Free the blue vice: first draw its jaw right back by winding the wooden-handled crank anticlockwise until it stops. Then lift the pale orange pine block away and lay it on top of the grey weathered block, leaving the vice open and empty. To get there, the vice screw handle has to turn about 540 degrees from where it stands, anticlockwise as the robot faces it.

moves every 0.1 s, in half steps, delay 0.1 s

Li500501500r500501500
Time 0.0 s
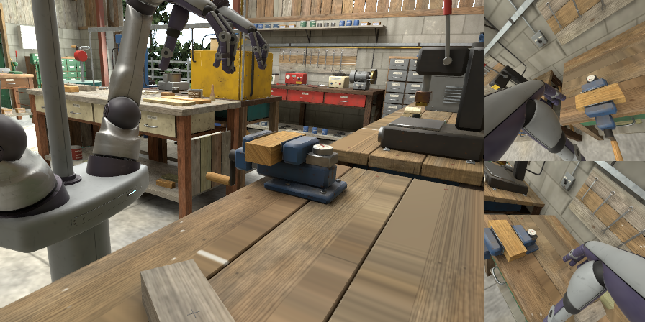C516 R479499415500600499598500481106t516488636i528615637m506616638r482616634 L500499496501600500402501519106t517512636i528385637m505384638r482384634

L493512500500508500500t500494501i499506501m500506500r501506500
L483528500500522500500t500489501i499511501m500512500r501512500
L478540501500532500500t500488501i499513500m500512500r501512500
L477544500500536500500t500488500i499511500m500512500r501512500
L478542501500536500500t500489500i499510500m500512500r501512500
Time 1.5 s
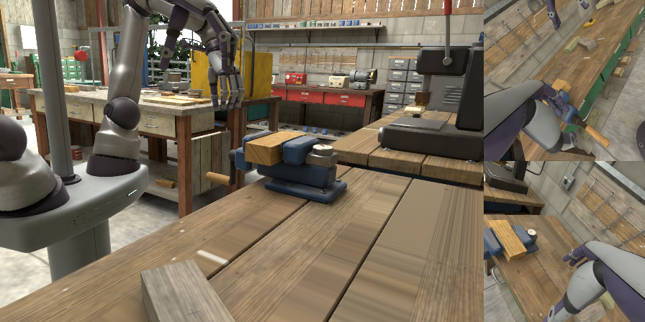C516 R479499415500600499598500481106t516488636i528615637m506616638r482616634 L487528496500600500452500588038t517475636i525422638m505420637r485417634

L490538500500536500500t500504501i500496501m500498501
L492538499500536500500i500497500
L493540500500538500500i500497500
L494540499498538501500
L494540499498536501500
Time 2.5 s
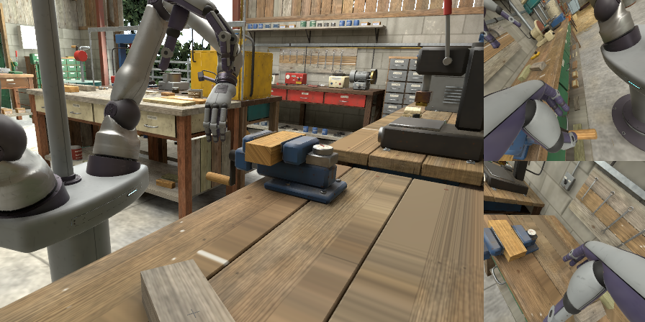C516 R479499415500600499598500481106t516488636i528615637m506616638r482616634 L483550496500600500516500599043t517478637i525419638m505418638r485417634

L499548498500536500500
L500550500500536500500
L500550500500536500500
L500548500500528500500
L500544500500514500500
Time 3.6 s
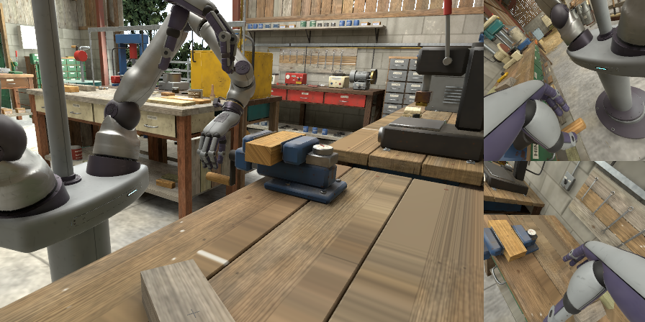C516 R479499415500600499598500481106t516488636i528615637m506616638r482616634 L483570496500600500556500583043t517478637i525419638m506418638r485417634

L501550502t500499500m500501500r500501500
L501574502t500493500i499506500m500507500r501507500
L500586500t500488500i499512500m500512500r501512500
L500582500t500488500i499512500m500513500r501513500
L501570502t500496499i500502499m500502499r501506500
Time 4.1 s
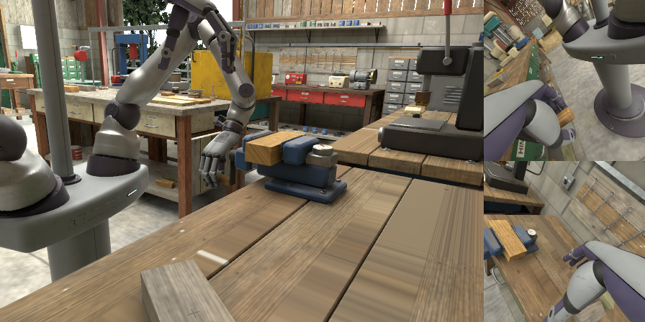C516 R479499415500600499598500481106t516488636i528615637m505616638r482616634 L483587496500600500556500583026t517470637i524427638m505427638r486426634

L501544502t501487496i499507498m500504498r500504500
L500518500t500498500i500503500m500502500
Lt500494498i500504499m500504499
Lt501487496i499508498m500506499r500503500
Lt499500502i500502501m500503501r501506500
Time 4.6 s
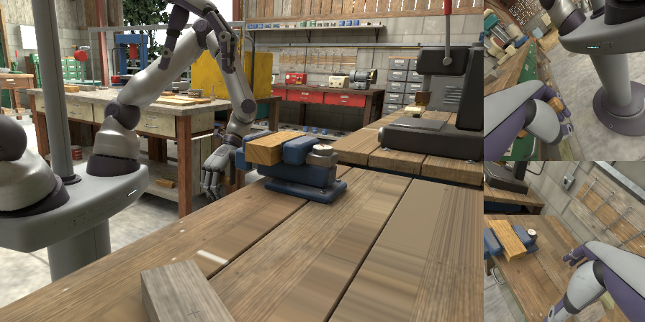C516 R479499415500600499598500481106t516488636i528615637m506616638r482616634 L483595497500600500556500583010t517460635i524434637m506433637r487432634

Lt499504503m500503501
Lt499505503i500500502m500503501r501506500
Lt500497500i500504500m500505500r501506500
Lt500495500i499505500m500505500
Lt500495500i499505500m500505500
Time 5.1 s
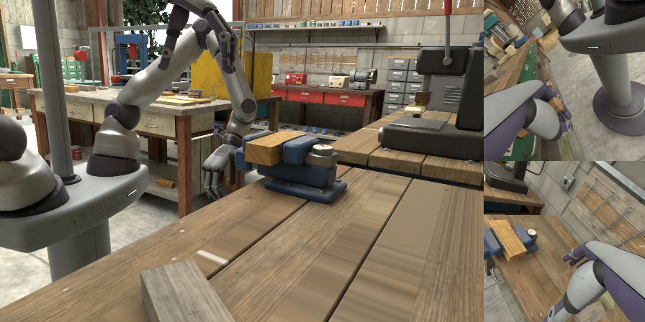C516 R479499415500600499598500481106t516488636i528615637m505616638r482616634 L483595497500600500556500583002t517458637i523439638m506440638r488442634

Lt500496500i500505500
Lt501494498i500504498m500502499
L494498492t502483493i499510495m500505497
L486494478t502482492i499511495m500506497
L478482467t501491497i499506498m500503499
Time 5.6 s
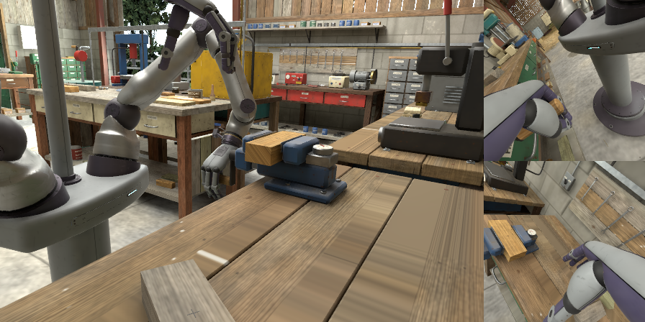C516 R479499415500600499598500481106t516488636i528615637m505616638r482616634 L483595496500600500556500583000t517453636i523442638m505444637r488443634

L470466457t500499500i500502500m500501501r500504500
L467450452
L464438449
L469428456m500500499
L476418468t501489496i500505498m500502498
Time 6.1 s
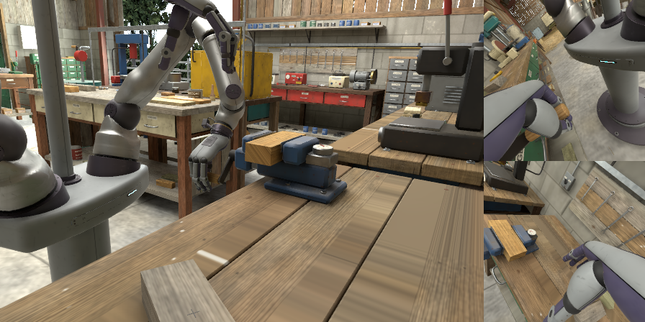C516 R479499415499600499598500481106t516488636i528615637m506616638r482616634 L474583484500600500556500583000t516456637i523442638m505445638r488447634

L487414482t502477491i499514494m500505497r500504498
L497412500t504468486i498522491m500507496r501508496
L512412519t503470487r501510495
L522418536t503475488i498521490r501507497
L533436550i498521490r500502499
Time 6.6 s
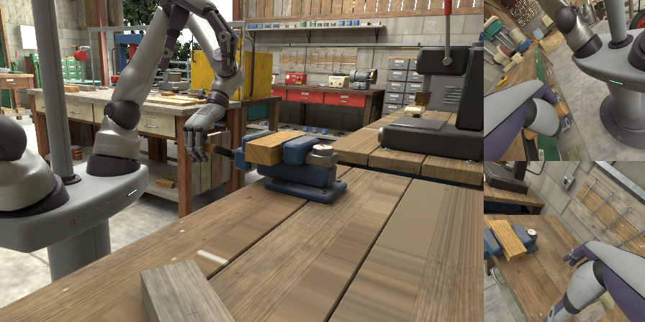C516 R479499414500600499598500481106t516488636i528615637m506616638r482616634 L473563481500600501556499583000t517451636i523442638m506446637r488449633

L540458563t503475488
L546486571
L548518574t504475488i499518492
L550542573
L547556570
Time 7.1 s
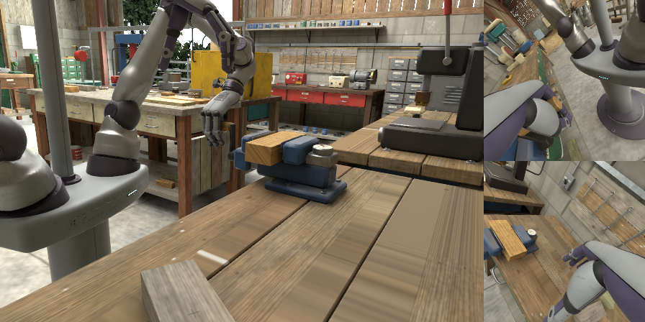C516 R479499414500600499598500481106t516488636i528615637m505616638r482616634 L484556499500600500555500583000t516450635i523442638m506446637r488451632

L540564560
L534570552
L524578539r500496500
L514584525500500500500t503479490i499516493m500506497
L503586508t502487494i499511496m500503499r500496501
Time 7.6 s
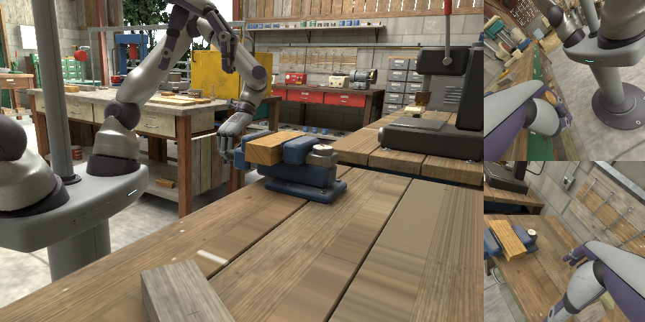C516 R479499415500600499598500481106t516488636i528615637m505616638r482616634 L493575513500600500556500583000t516450635i523442638m505446637r488449632

L494586492t500495497i500506498m500501500r500497501
L484576475t500502499i500502499m500499500r500497501
L474566462i500501499m500499500
L463546448
L455524436i500501500r500499501
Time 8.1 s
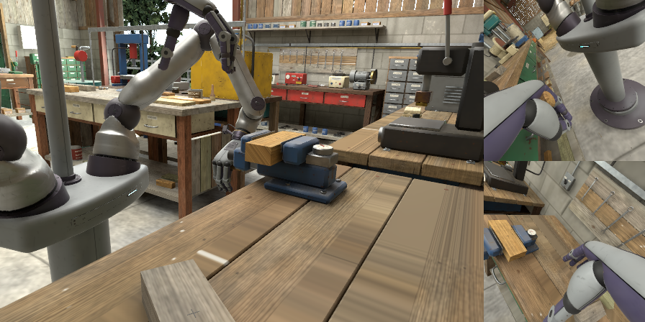C516 R479499415500600499598500481106t516488636i528615637m506616638r482616634 L489595508500600500556500583000t516454635i523442638m505445637r488445633

L452492429
L452464429t500498500i500502500
L454448432r500501500
L456438438m500501500
L463430448t501490497i500504498m500502499r500502499
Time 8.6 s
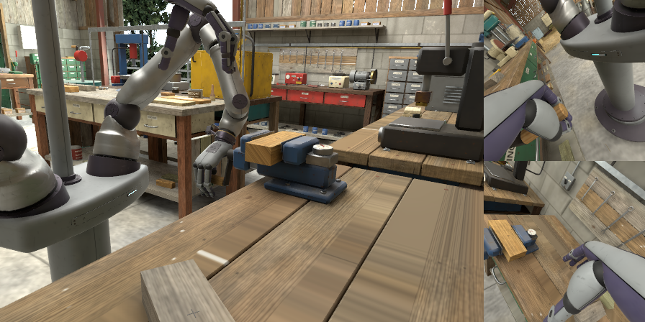C516 R479499415499600499598500481106t516488636i528615637m505616638r482616634 L477589489500600500556500583000t516456636i523443638m505444637r488444634

L472424459t501489497i500505498
L481418472t501488497i499506498m500502499
L489408486t501488496i499508497m500502499
L501408504t501485495i499512495m500503499
L514412522t502484495i499516494r500505498
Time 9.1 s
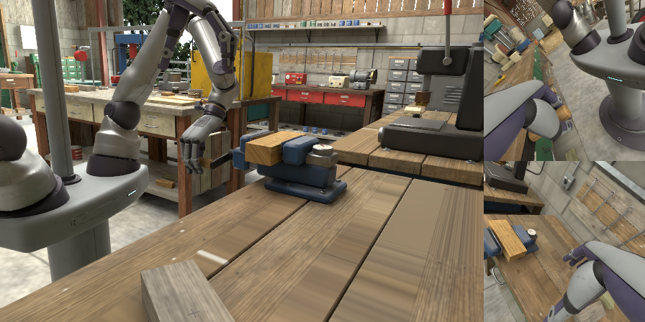C516 R479499414499600499598500481106t516488636i528615637m505616638r482616634 L470568481500600500556500583000t516456636i523438639m506446637r488442634

L526422541i499518493m500504498
L535434554
R500500500 L538454557t501486495
L536470555t501484494
L532482549t501483494i499514495m500505498
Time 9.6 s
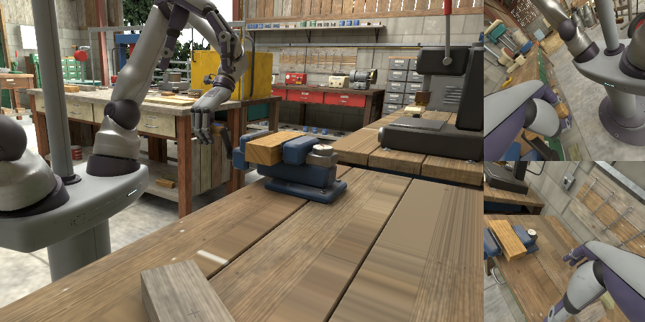C516 R479499414500600499598500481106t516488636i528615637m506616638r482616634 L477551492500600500555500583000t517452636i523442638m505445637r488446633

L526492538t502483493i499515494
L520496530t502482492m500505497
L517496522t502481492i499516493
L513498518t502480491i499516493m500506496
L512498516t502480492i498518493r500502499
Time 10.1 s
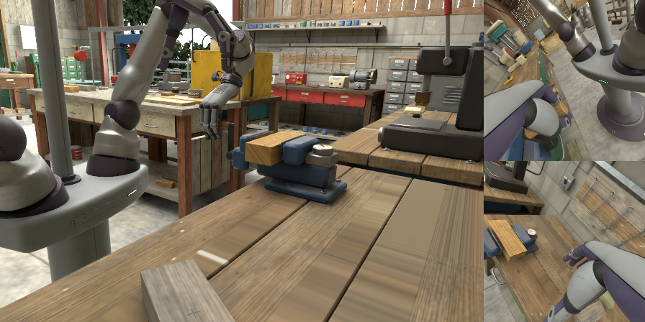C516 R479499414500600499598500481106t516488636i528615637m505616638r482616634 L482550499500600500555500583000t517449635i523438639m506445637r488445633

Lt502481491i498520492
Lt502481491i498521492
Li498519493
L507502510t501491496i499510497m500503498r500502499
L502500503t500501500i500500499m500499500r500499500
L501496502i500499500m500499500
Lt500502500i500498500m500499500r500498500
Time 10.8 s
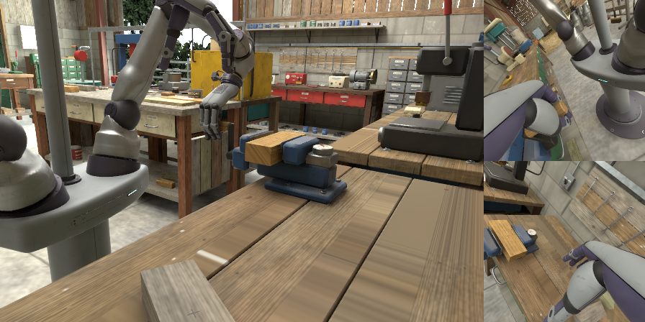C516 R479499415500600499598500481106t516488636i528615637m506616638r482616634 L482550499501600501555499583000t518449635i524436639m506444637r488443634

Lt500502500i500498500m500498500r500498500
R500500500 Lt499503500i500498500m500497500r500497500
L500500500t499511501i501493499m500489501r499493499
Lt498518502i501487499m500485500r499485500
Lt499522502i501487499m500482500r499486499
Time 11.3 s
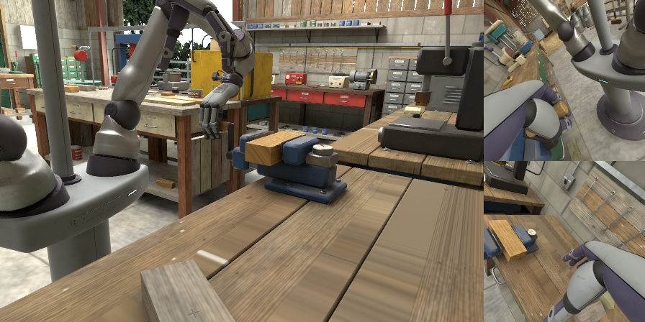C516 R479499415500600499598500481106t516488636i528615637m506616638r482616634 L482550499500600500556500583007t518456635i524429639m505436638r487436634

Lt499522501i501487499m500482500r499486500
Li501494499r499489500
Lr499491500
R502500503t500502501i500497501m500497500r500497500 L500498500
R515506516500504500500t500508501i499492501m500492500r501492500 L497490502t500502500
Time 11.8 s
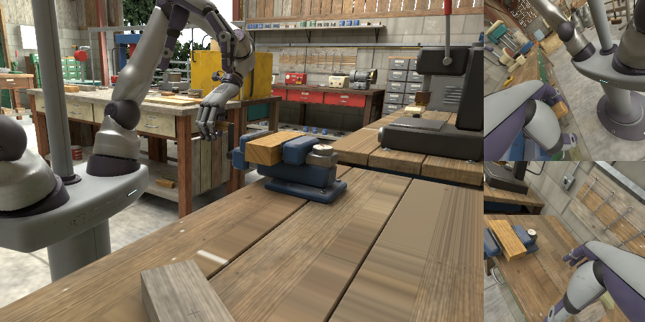C516 R479499415500600499598500481106t516488636i528615637m505616638r482616634 L482550499500600500556500583049t516480637i526415638m506415638r485416634

R531514532500508500500t500511501i499489501m500488500r501488500 L495480504
R548522547500512500500t500506500i499491500m500490500r501490500 L492470506
R559526558500516500500t500504500i500498499m500495500r500495500 L489464506
R566528568500520500500t500501500m500499500r500498500 L489456508
R571532572502522499500t500508501i500498500m500498500 L484448509
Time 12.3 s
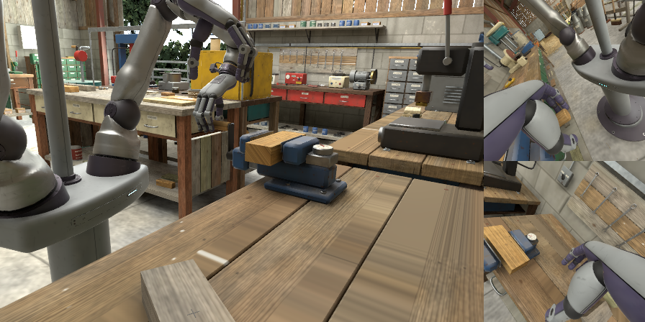C516 R491504426499600499595501470089t517498637i527604638m505603638r484603634 L480542500500600500555500583050t516482637i526416638m505415638r485415633

R572538573502522499500t500502500i500498500m500499500 L481444512
R569544568502522499500t500506501i500496501m500498500 L480444513
R565554564500520500500t500498500i500499500m500501500 L479450516
R558564557500518500500m500501500 L479458516
R541570542500516497500t500497499m500501500 L481470514
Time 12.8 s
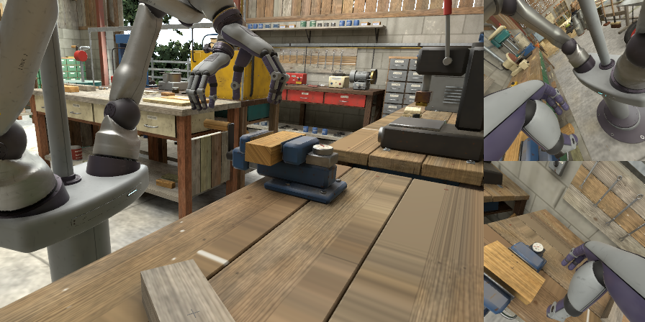C516 R510517445499600500587501451082t517503638i527601638m506602638r484603634 L475527504500600500555500583050t516482637i526416638m505415638r485415633

R525570524500512497500i500501500 L483478510
R511562512500506500500 L489488506
R504548505
R500524500
hold
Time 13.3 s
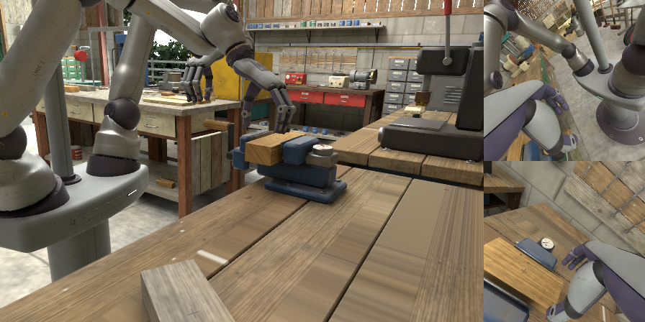C516 R515532450500600500583500445085t517501637i527602638m506603638r484603634 L472523506500600500555500583050t516482637i526416638m505415638r485415633

hold
hold
R499520498
R497544500
R497558500
R496558498t500503500i500498500m500497500r500498500
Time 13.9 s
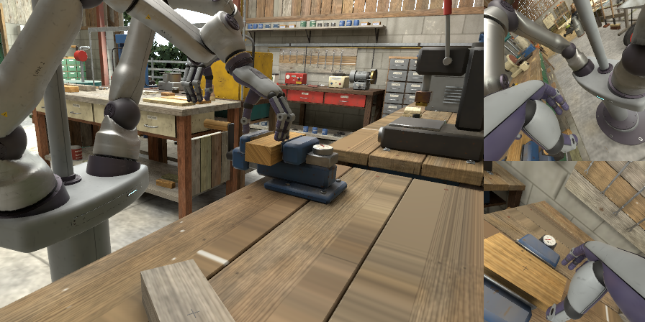C516 R515537450500600500583500445085t517501637i527602638m506603638r484603634 L472523506500600500555500583050t516482637i526416638m506415638r485415633

R498550497t500509500i499493500m500492500r501492500
R497540500t500512500i499489500m500488500r501488500
R499524498t500505500i499490500m500495500
Rt500498500i500496500m500495500
Rt500505500m500498500r500497500
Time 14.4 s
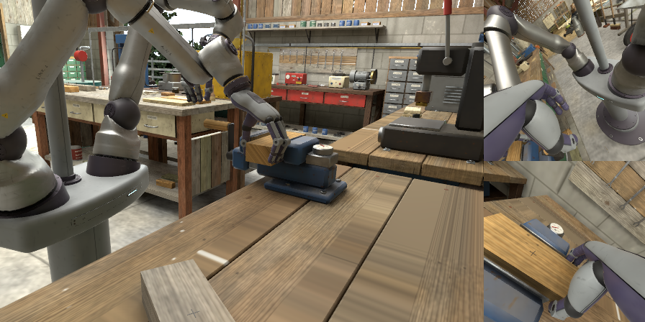C516 R515549449500600500583500445068t517509637i526593638m506594638r485592634 L472523506500600500555500583050t516482637i526416638m505415638r485415633

Rt501519499i500493500m500495499
Rt501530497i499487499m500493499
R499500498t502531495i499484498m500490498
R492500493t502531495i499482498m500488498r500498500
R485500484t502529495i499483498
